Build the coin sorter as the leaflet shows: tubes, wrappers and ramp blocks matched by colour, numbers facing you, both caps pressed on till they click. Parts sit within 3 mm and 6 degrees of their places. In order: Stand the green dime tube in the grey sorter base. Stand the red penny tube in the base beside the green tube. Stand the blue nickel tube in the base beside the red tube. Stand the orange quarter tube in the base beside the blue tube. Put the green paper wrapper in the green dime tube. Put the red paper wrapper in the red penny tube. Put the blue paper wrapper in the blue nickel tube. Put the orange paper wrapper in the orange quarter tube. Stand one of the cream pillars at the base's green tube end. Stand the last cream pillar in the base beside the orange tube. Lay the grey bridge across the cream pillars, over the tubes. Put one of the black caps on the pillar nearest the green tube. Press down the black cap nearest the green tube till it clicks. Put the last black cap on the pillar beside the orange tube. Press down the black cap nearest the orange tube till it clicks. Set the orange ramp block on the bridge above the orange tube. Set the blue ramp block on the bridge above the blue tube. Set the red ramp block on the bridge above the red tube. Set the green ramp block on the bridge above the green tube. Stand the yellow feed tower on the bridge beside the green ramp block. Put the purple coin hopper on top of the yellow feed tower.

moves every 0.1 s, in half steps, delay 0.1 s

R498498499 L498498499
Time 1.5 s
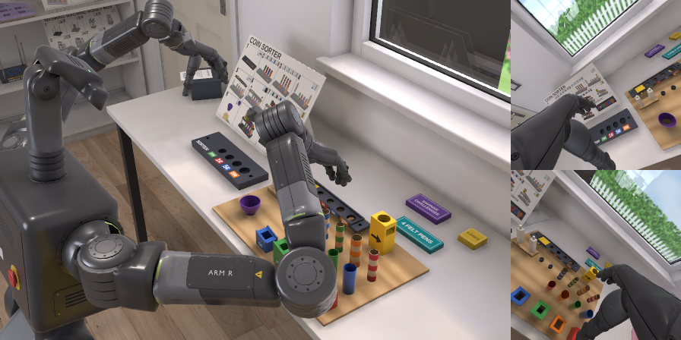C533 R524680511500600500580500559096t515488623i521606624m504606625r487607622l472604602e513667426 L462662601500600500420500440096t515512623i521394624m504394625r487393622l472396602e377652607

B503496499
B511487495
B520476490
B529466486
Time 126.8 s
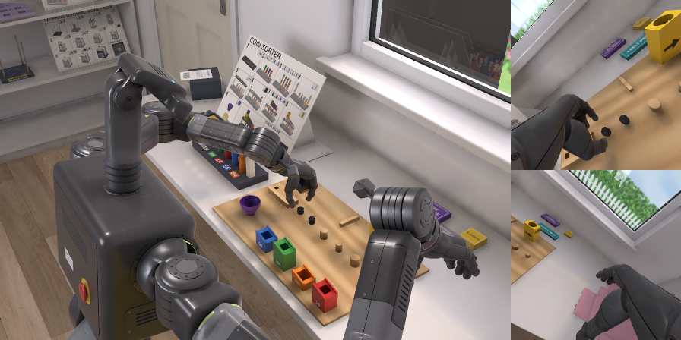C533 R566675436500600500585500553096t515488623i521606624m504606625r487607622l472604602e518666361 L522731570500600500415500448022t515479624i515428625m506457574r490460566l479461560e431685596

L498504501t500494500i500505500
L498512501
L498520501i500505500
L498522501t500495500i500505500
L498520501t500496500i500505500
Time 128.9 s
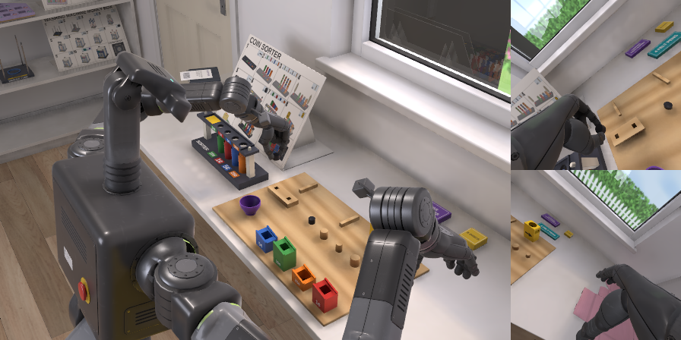C533 R566675436500600500585500553096t515488623i521606624m504606625r487607622l472604602e517666361 L503708597500600500415500448004t515468624i516440625m507456565r490459558l478459553e405673601

L430480594
L429480596
L430482594m500499499r500499499l500499499
L430482594
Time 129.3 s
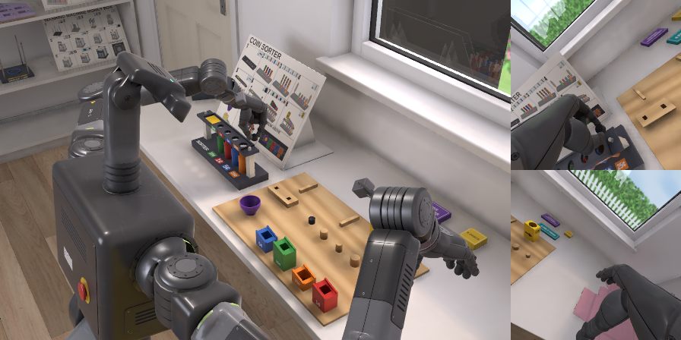C533 R566675436500600500585500553096t515488623i521606624m504606625r487607622l472604602e517666361 L487703619500600500415500448004t515468624i516440625m507456563r490458556l478458551e390671600

L430482594
L429482596
L431482596
L431482596e478488494
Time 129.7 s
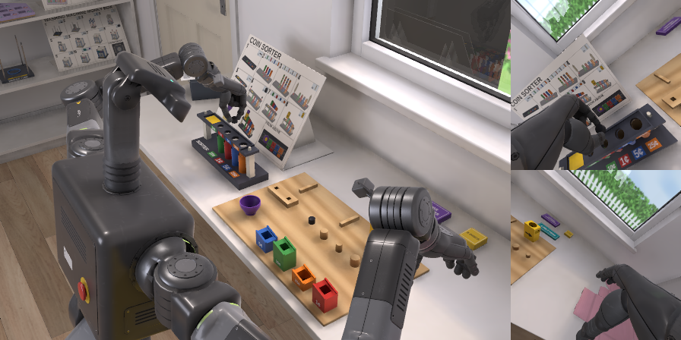C533 R566675436500600500585500553096t515488623i521606624m504606625r487607622l472604602e517666361 L474701637500600500415500448005t515468624i516440625m507455563r490458556l478458551e382670598

L430482594
L431486596
L432496593
L443512578
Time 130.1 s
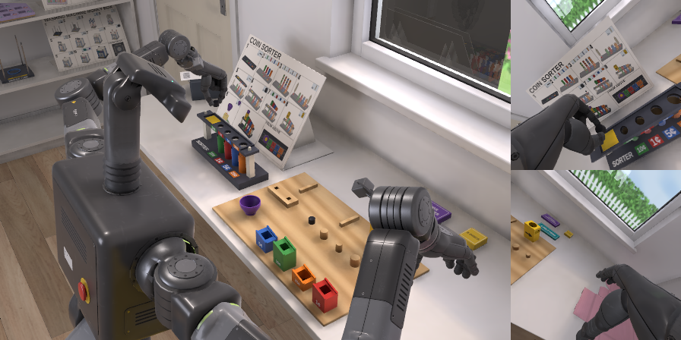C533 R566675436500600500585500553096t515488623i521606624m504606625r487607622l472604602e517666361 L460698657500600499415500448005t515468624i516440625m507455563r490458556l478458551e381669597

L456522558
L475526532
L491524513
L498514501
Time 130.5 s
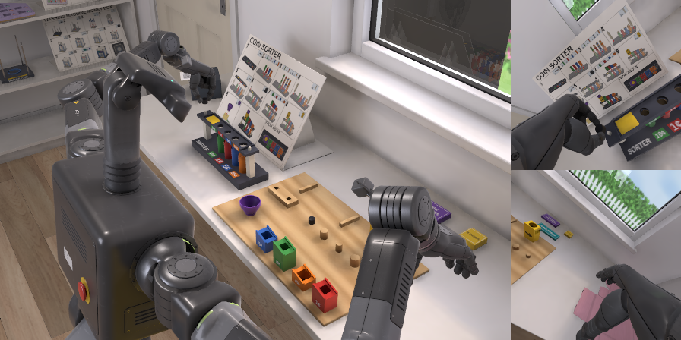C533 R566675436500600500585500553096t515488623i521606624m504606625r487607622l472604602e518666361 L454704665500600500415500448005t515468624i516440625m507455563r490458556l478458551e382670598

L499504498
hold
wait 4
L501496498
hold
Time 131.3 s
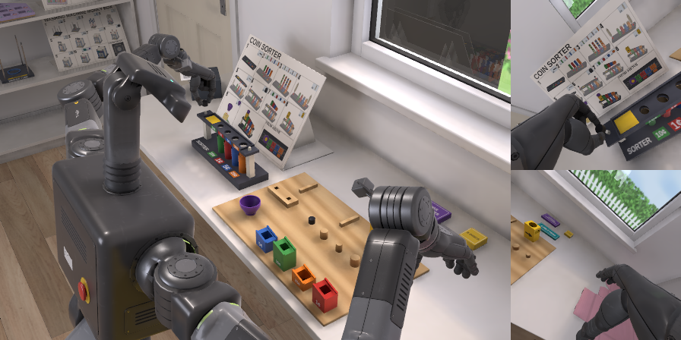C533 R566675436500600500585500553096t515488623i521606624m504606625r487607622l472604602e518666361 L454704665500600500415500448005t515468624i516440625m507455563r490458556l478458551e382670597

hold
L501498498
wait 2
L498504499
L496512499499500498500
L496516501
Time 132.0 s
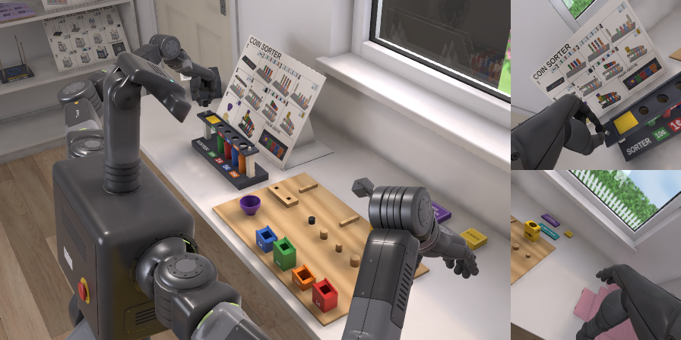C533 R566675436500600500585500553096t515488623i521606624m504606625r487607622l472604602e518666361 L454706665500600500415500448005t515468624i516440625m507455563r490458556l478458551e381670597

L498514501
L499512498
L499510498
L499510498
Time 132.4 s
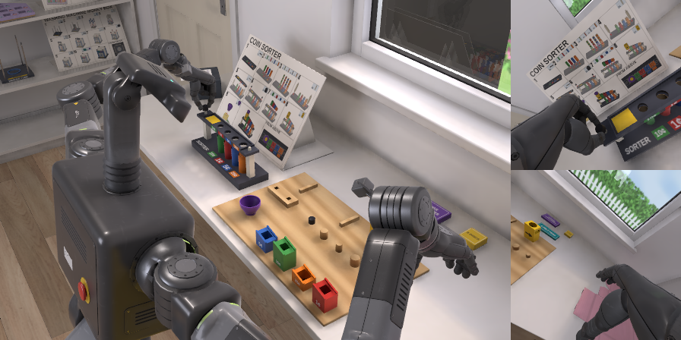C533 R566675436500600500585500553096t515488623i521606624m504606625r487607622l472604602e518666361 L454709665501600500415501448005t515468624i516440625m507455563r490458556l478458551e381671597

L499508498
L499504498
hold
hold
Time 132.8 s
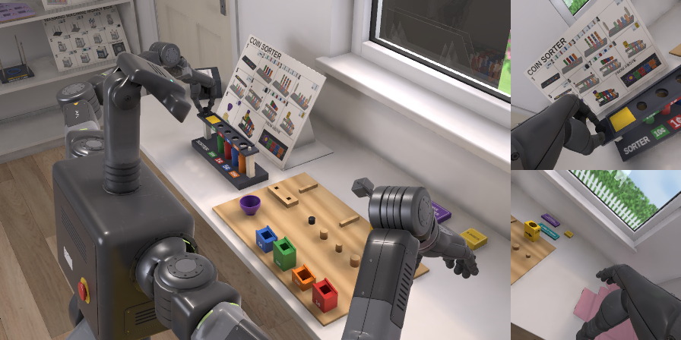C533 R566675436500600500585500553096t515488623i521606624m504606625r487607622l472604602e518666361 L454711665501600500415501448005t515468624i516440625m507455563r490458556l478458551e381671597

L500502500t502489497i502510497
L500504500t500496499i500504499
Lt500501500i500499500
Lt500501500i500499500
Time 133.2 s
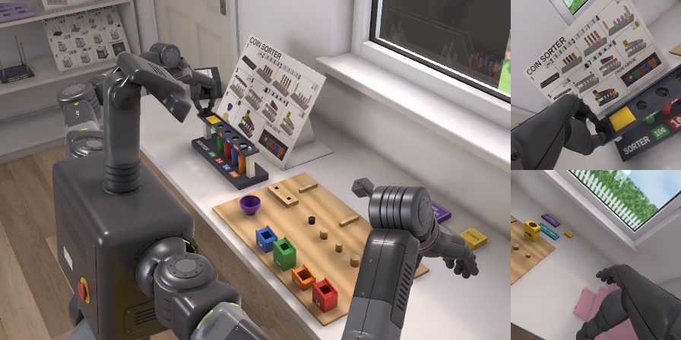C533 R566675436500600500585500553096t515488623i521606624m504606625r487607622l472604602e518666361 L454711665501600500415501448006t515468624i515439626m507455563r490458556l478458551e381671597

Lt500502500i500498500
L499496498t500502500i500498500
L499488498t500504500i500497500
L499478498t500502500i500497500m500500502r500501502l500501501
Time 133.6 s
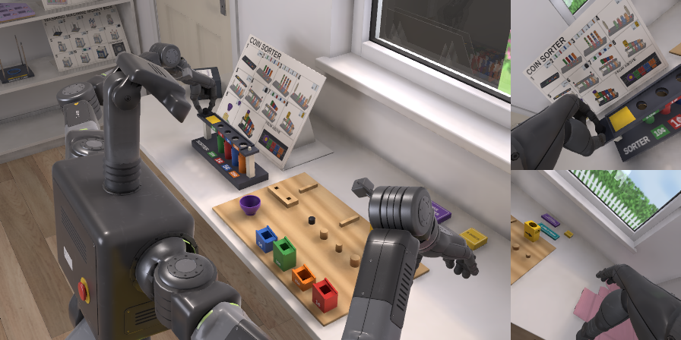C533 R566675436500600500585500553096t515488623i521606624m504606625r487607622l472604602e518666361 L454710665501600500415501448011t515472624i516436626m507455563r490458556l478458551e381671597

L499476498r500503503
L501480496501500502500i499498500m500501507r500501506l501502505
L501488496m500501504r500501504l501501503
L501494498m499501507l501501506
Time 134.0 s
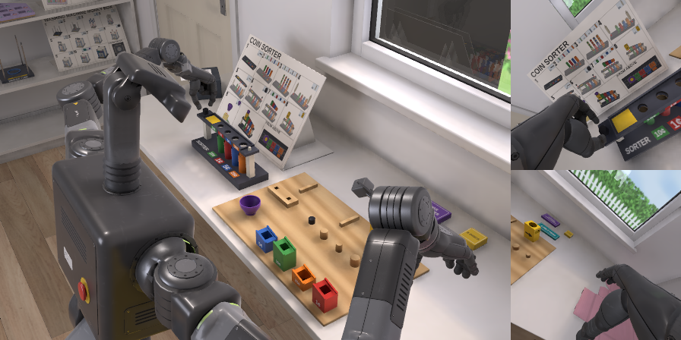C533 R566675436500600500585500553096t515488623i521606624m504606625r487607622l472604602e518666361 L454707665500600500415500448012t515472624i515433626m507456568r490460561l478460555e381671597

Lm499500505r500499504
Lm500500505r500500504l500501504
hold
Lt500496500i501506500r500500502
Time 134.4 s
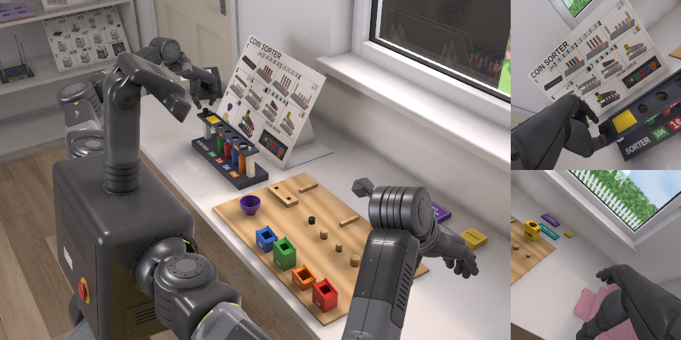C533 R566675436500600500585500553096t515488623i521606624m504606625r487607622l472604602e518666361 L454707665500600500415500448012t515472624i515433626m507457574r490460565l478461559e381671597

hold
Lt500496500i501507500
Lt500496500i501506500
Lt500496500i501506500
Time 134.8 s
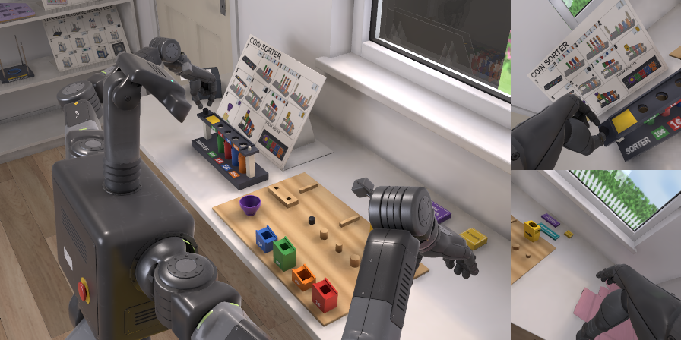C533 R566675436500600500585500553096t515488623i521606624m504606625r487607622l472604602e518666361 L454707665500600500415500448004t515468624i516441626m507457574r490459566l478461559e381671597

Lt500496500i501506500
Lt500496500i500506499
Lt500496500i500505499
Lt500496500
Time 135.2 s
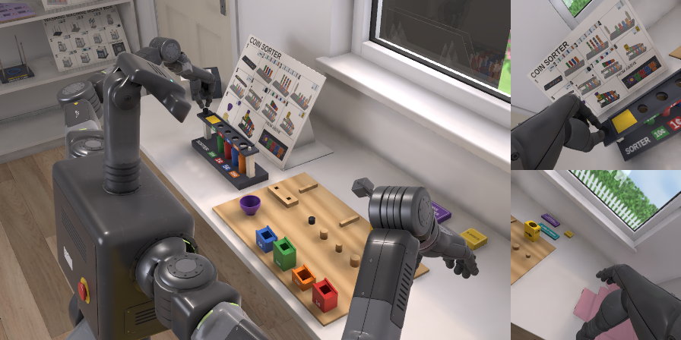C533 R566675436500600500585500553096t515488623i521606624m504606625r487607622l472604602e518666361 L454707665500600500415500448000t515462624i517448625m507457574r490459566l478461559e381671597

Lt499496500
L499498498t499495500
L499500498t500496499i501504499
L499504498t502483493i503517493m500500498r500500498l501499498
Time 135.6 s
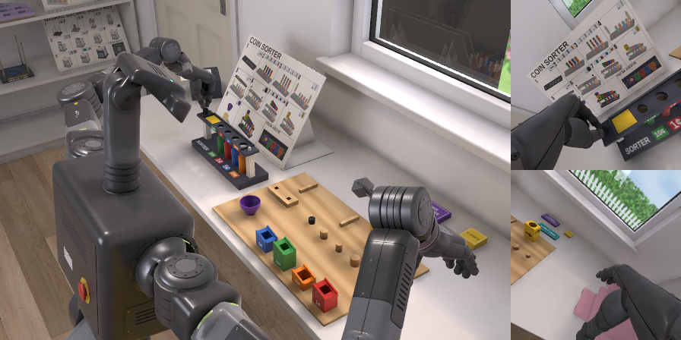C533 R566675436500600500585500553096t515488623i521606624m504606625r487607622l472604602e518666361 L454707665500600500415500448000t515460625i517448626m507457574r490459566l478461559e381671597

L500506500t501490496i502512496m500500497r500500497l501499497
L500506500t501496499i500505499m500500497
L498510501t501494498i500507497m500500497r500500497l500500498
L498514501m500500497l500500498
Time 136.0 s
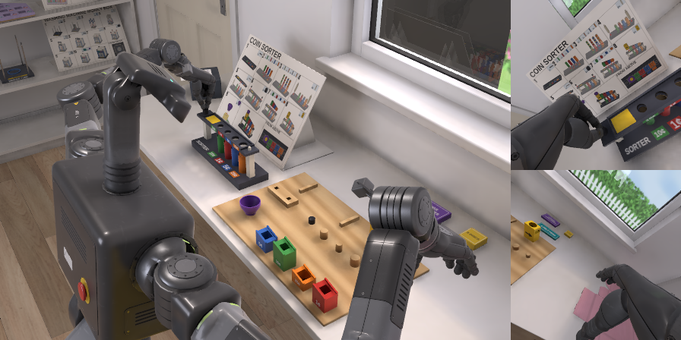C533 R566675436500600500585500553096t515488623i521606624m504606625r487607622l472604602e517666361 L454708665500600500415500448000t514460625i517451625m507457571r490459563l479460556e381671597

L496518501m500500499l500500499
L497522503r499500500
L497526503m500500501l500500501
L497526503r500500501
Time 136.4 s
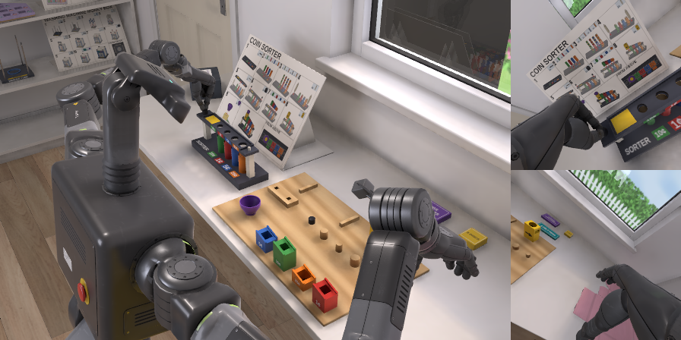C533 R566675435500600500585500553096t515488623i521606624m504606625r487607622l472604602e517666361 L454709665501600501415502448000t514462625i517452624m507457570r490460562l478460556e381671597

Lm500500501
L497526503
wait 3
L498508501t501493498i500502499m500500501l500500501
L499490498t501503499i499491501m500500502r500500502l500500502
L503472495t501513500i498480502m500500503
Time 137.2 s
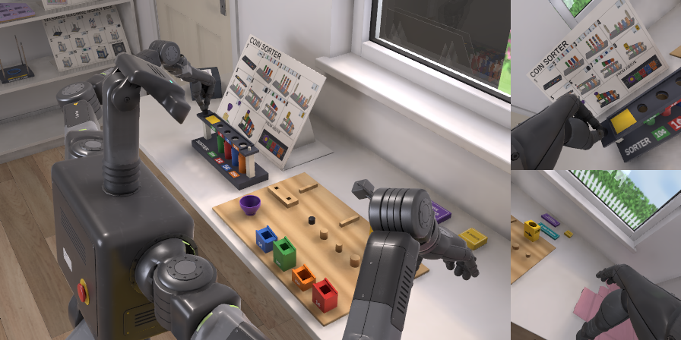C533 R566675435500600500585500553096t515488623i521606624m504606625r487607622l472604602e518666361 L454709665500600500415500448000t514462625i517452624m507457571r490460563l478460557e381671597

L509456487t501516500i498476501m500500503r500500502l500500502
L525452462r500500502
L543460436
L556476418l501501501
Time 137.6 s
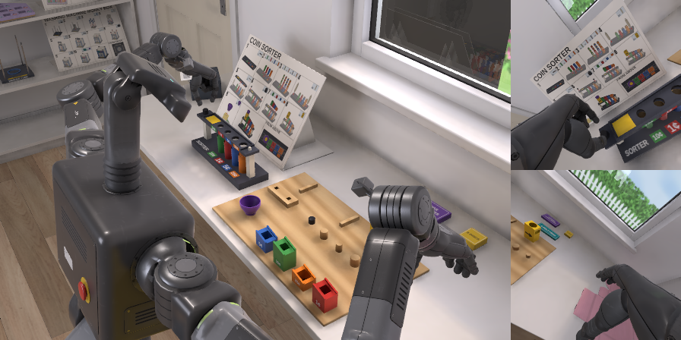C533 R566675436500600500585500553096t515488623i521606624m504606625r487607622l472604602e518666361 L458701660500600500415500448019t515477625i515429626m507457574r490460565l478460559e381670597

L563492410e496492499
L566506407
L565512405
L565516405
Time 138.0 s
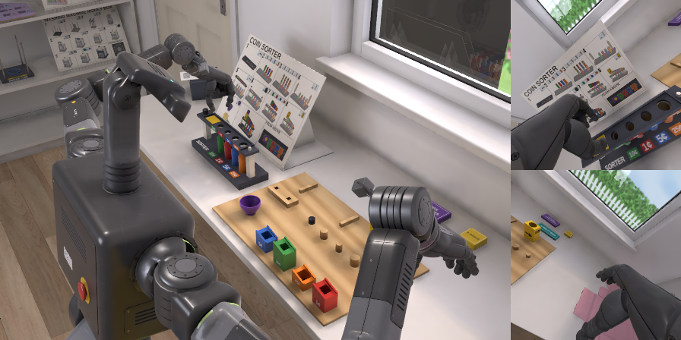C533 R566675436500600500585500553096t515488623i521606624m504606625r487607622l472604602e517666361 L471700641500600500415500447021t515479625i515427626m507457574r490460566l479461560e381669597

L565514405
L566514407
L566516407
L566516407e553504512
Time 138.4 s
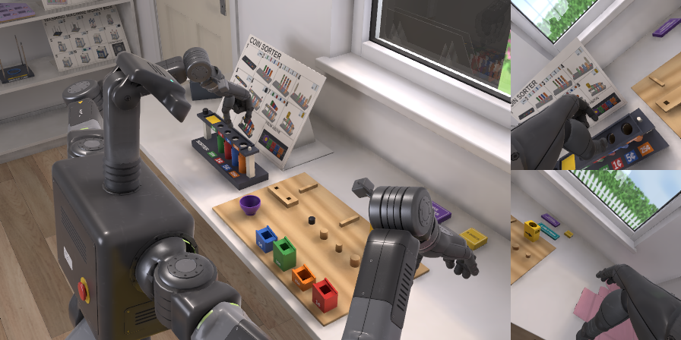C533 R566675436500600500585500553096t515488623i521606624m504606625r487607622l472604602e517666361 L484704622500600500415500447021t515479625i515427626m507457574r490460566l479461560e388671599

L564516408e557502511
L565514405
L566514407
L565516405
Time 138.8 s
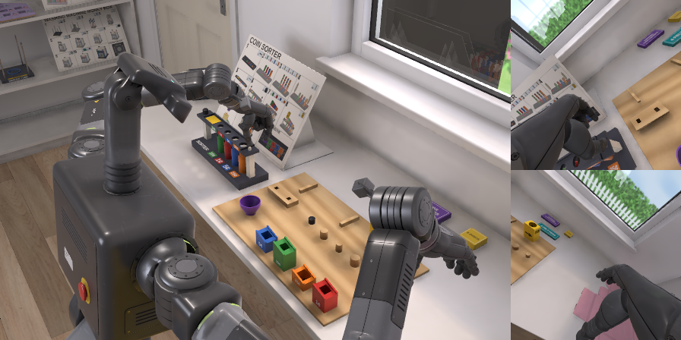C533 R566675436500600500585500553096t515488623i521606624m504606625r487607622l472604602e518666361 L500708600500600500415500447021t515479625i515427626m507457574r490460566l479461560e402672601

L564514408
L564514408e592508494
L564516408e592506489
L562522408e595510482
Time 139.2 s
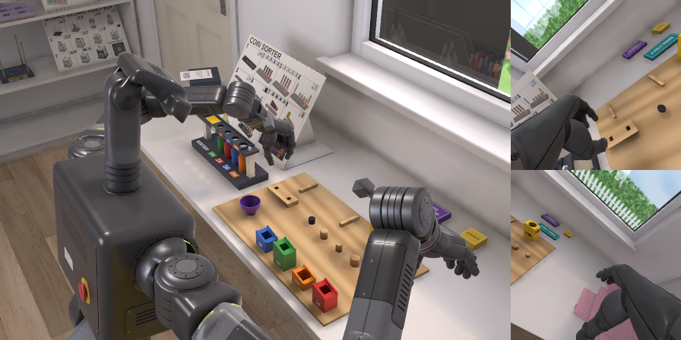C533 R566675436500600500585500553096t515488623i521606624m504606625r487607622l472604602e517666361 L512710583500600500415500447021t515479625i515427626m507457574r490460566l479461560e421674600

L562530408e595518476
L558542418e588524472
L549556429e573530470
L534564449e549534474
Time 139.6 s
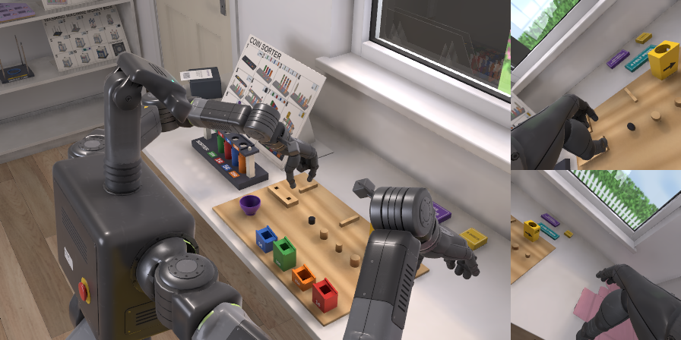C533 R566676436500600500585500553096t515488623i521606624m504606625r487607622l472604602e518666361 L525718565500600500415500448021t515479625i515427626m507457574r490460566l479461560e439679594

L518562468e528532482
L506550486
L501532496
L498512501
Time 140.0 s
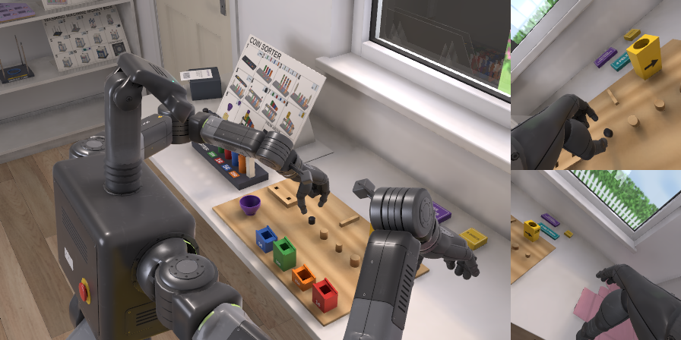C533 R566675436500600500585500553096t515488623i521606624m504606625r487607622l472604602e518666361 L529730559500600500415500447021t515479625i515427626m507457574r490460566l479461560e442684592

hold
hold
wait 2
L497500503
hold
